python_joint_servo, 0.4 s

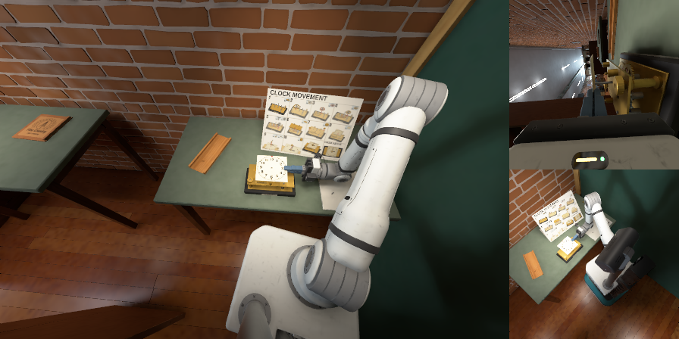R joints 11 51 124 68 92 94, 412 145 115, -20 98 0, 0 0 -100, 1. Torso joints 469. Base. Camera -8 169 708, 53 15 -83, 27 -96 0
arm.servo_j([0.185, 0.893, 2.170, 1.189, 1.604, 1.647])
arm.gripper.move(0.001)
torso.move(0.469)
base.move(0.000, 0.000, 0.000)

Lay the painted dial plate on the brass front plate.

arm.servo_j([0.185, 0.920, 2.160, 1.189, 1.600, 1.631])
arm.gripper.move(0.000)
